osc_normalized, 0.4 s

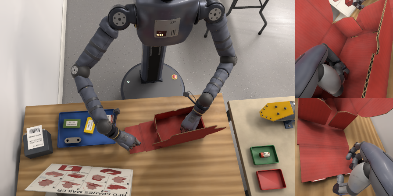R 568 -239 22, 2 8 -100, 49 87 8, 26, tips 20 19 106, 16 78 108, 6 44 75, -10 40 66, -21 39 60. L 533 54 15, 17 -17 -97, -70 68 -24, 0, tips 21 -44 81, 18 -45 123, 6 -43 75, -10 -40 66, -22 -39 60. Base. Camera 923 -247 1383, -40 9 -91, 14 99 4

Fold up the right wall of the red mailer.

[-0.010, 0.075, -0.134, 0.000, 0.000, 0.000, 0.39, -0.009, -0.004, -0.001, 0.000, 0.000, 0.000, 0.000, 0.000, 0.000, 0.000, 0.000, 0.000, 0.000, 0.000, 0.000, 0.005, -0.002, 0.000, 0.000, 0.000, 0.000, 1.00, 0.000, 0.000, 0.000, 0.006, 0.023, -0.002, 0.000, 0.000, 0.000, 0.000, 0.000, 0.000, 0.000, 0.000, 0.000, 0.000, 0.000, 0.000]
